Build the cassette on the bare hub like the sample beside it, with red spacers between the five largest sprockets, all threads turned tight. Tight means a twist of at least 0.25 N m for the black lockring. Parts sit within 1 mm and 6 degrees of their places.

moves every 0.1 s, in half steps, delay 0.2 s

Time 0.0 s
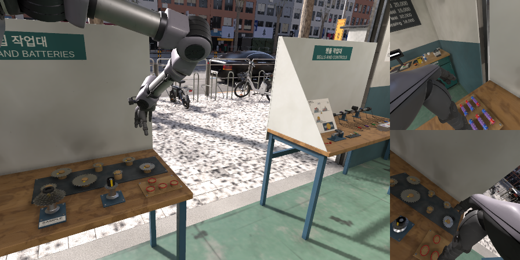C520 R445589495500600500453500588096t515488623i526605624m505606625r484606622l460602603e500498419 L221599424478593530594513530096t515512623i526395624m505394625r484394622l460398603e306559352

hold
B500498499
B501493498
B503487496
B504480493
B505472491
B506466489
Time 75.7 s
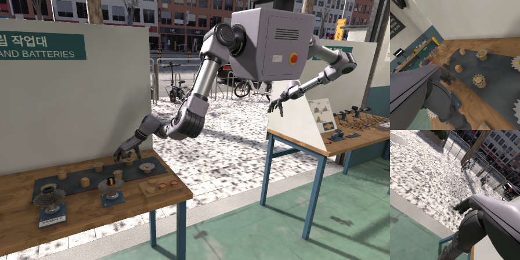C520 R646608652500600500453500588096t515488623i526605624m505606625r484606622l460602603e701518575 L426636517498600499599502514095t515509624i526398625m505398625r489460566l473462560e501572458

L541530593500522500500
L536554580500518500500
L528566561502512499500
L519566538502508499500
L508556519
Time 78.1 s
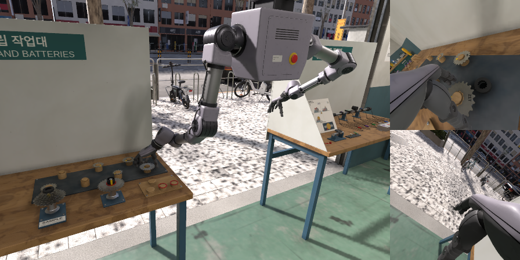C520 R646608652500600500453500588096t515488623i526605624m505606625r484606622l460602603e701518575 L439660545499600500600501492095t515509624i526398626m505398625r489460566l473462560e513581486

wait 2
Lt500496500i500502500m500503500
Lt500495500i499506500m500505500
Lt500495500i499508500
Lt500495500i500503500m500505500
Lt500495500i500503500m500505500
Lt500498500i500499500m500501500
Lt500495501i500503500m500502500r500500499l500500499
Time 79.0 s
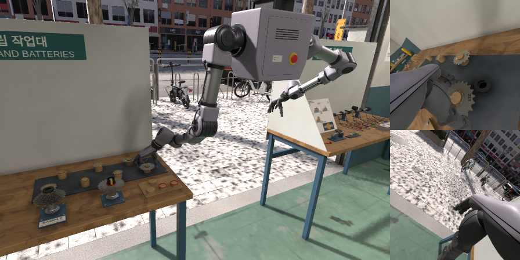C520 R646608652500600500453500588096t515488623i526605624m505606625r484606622l460602603e701518575 L439660545499600500600501492082t515502624i525405626m505404625r489460566l473462560e513581486

Lt500490501i500505500m500504500r500500497l500500497
hold
Lt500490501i500506501m500505500r500500497
Lt501490501r500500497l500500498
Ll500500498
Lm500505500r500500497l500500498
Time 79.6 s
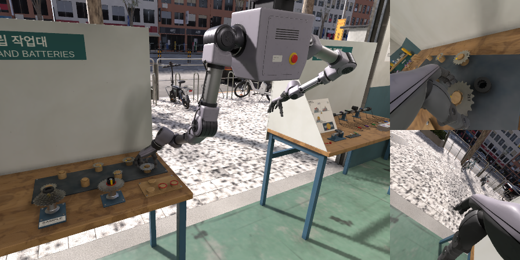C520 R646608652500600500453500588096t515488623i526605624m505606625r484606622l460602603e701518575 L439660545499600500600501492080t514501624i525405625m505405625r489460562l473462557e513581486

L500488500r500499497l500500498
L500468500
L496442491500498500500r500499498l500499498
L488420476500492500500
L480412458500484500500
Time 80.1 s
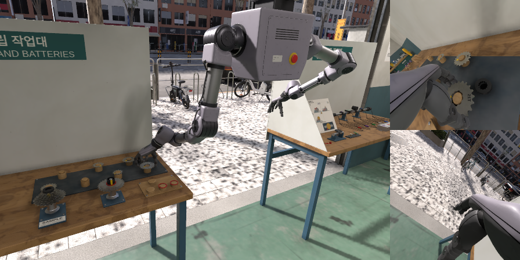C520 R646608652500600500453500588096t515488623i526605624m505606625r484606622l460602603e701518575 L439656545499600500600501492080t515501624i525405626m505405625r488459558l473462554e514581483

L473420441500476500500r500499499l500499498
L468442430500470500500
L466468424500466500500
L464486420497464500500
L465496422497464500500
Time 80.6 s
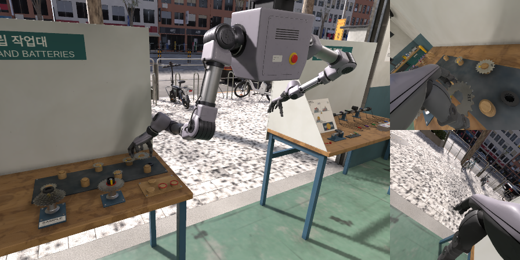C520 R646608652500600500453500588096t515488623i526605624m505606625r484606622l460602603e701518575 L432637531499600501599501512080t515501624i525406626m505405625r488458556l472461551e506576468

L464500420500462500500
L464500418500462500500
L464500420498462501500
L465500422498464501500
L467500428500464500500
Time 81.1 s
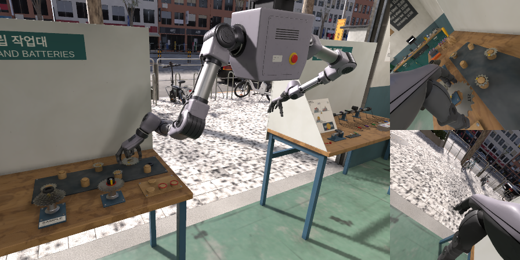C520 R646608652500600500453500588096t515488623i526605624m505606625r484606622l460602603e701518575 L423636510499600500589501545080t515501624i525406626m505405625r488458556l472461551e495569458

L471498435499464498500
L475498444499464498500
L476500446500462500500
L476504446500464500500
L477510450498468501500
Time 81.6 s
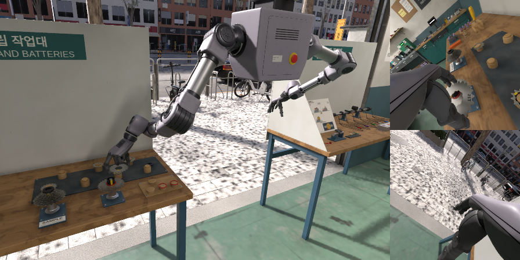C520 R646608652500600500453500588096t515488623i526605624m505606625r484606622l460602603e701518575 L415636492500600500569501573080t515501624i525406626m505405625r488458556l472461551e486562453

L482520464497476500500
L492530481499486498500
L498526494
L502512499
hold
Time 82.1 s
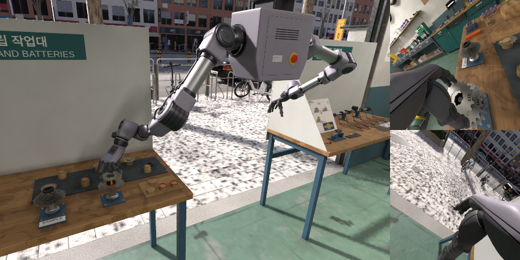C520 R646608652500600500453500588096t515488623i526605624m505606625r484606622l460602603e701518575 L410641482500600499551501586080t515501624i525406626m505405625r488458556l472461551e483563457

hold
hold
hold
L500502500
L497504500
L497504500
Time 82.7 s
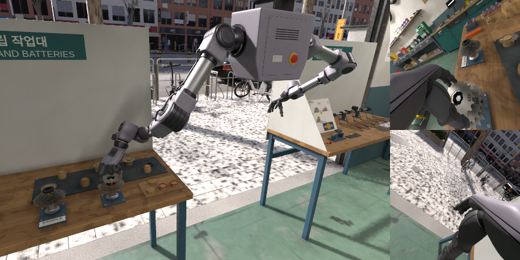C520 R646608652500600500453500588096t515488623i526605624m505606625r484606622l460602603e701518575 L410642482500600499551501586080t515501624i525406626m505405625r488458556l472461551e484563457

hold
hold
hold
hold
L500502500
hold
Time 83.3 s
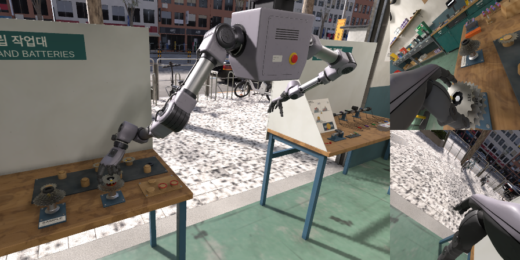C520 R646608652500600500453500588096t515488623i526605624m505606625r484606622l460602603e701518575 L410643482500600499551501586080t515501624i525406626m505405625r488458556l472461551e484563458

L500500500
hold
hold
hold
hold
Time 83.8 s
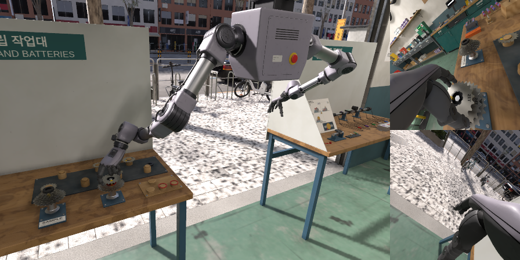C520 R646608652500600500453500588096t515488623i526605624m505606625r484606622l460602603e701518575 L410643482500600499551501586080t515501624i525406626m505405625r488458556l472461551e484563458

hold
hold
hold
L499500498
hold
L500500500
hold
hold
hold
hold
hold
hold
hold
L499500498
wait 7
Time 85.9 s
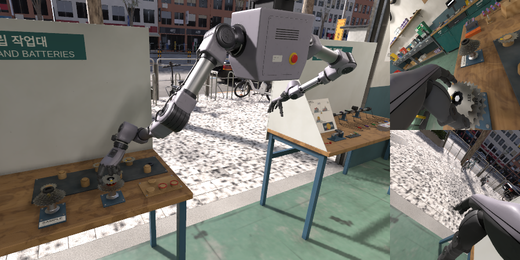C520 R646608652500600500453500588096t515488623i526605624m505606625r484606622l460602603e701518575 L410643482500600499551501586080t515501624i525406626m505405625r488458556l472461551e484564458

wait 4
L500500500
L500502500
hold
L500500500
hold
hold
hold
Lt499490501i500505500r500499499l500499500
hold
hold
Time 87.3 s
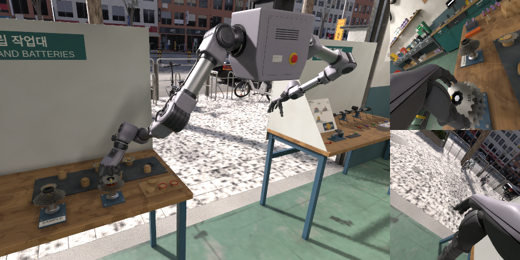C520 R646608652500600500453500588096t515488623i526605624m505606625r484606622l460602603e701518575 L410643482500600499551501586080t515501624i525406626m505405625r488458556l472460551e484564458

L499496498
L499492498
L499492498
Lt502490501
hold
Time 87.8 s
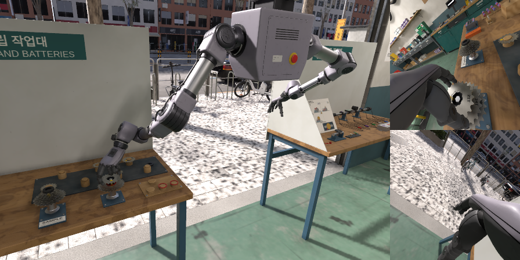C520 R646608652500600500453500588096t515488623i526605624m505606625r484606622l460602603e701518575 L410642482500600499551501586080t514501624i525406625m505405625r488457555l472460551e483563457

hold
hold
hold
L503500500
hold
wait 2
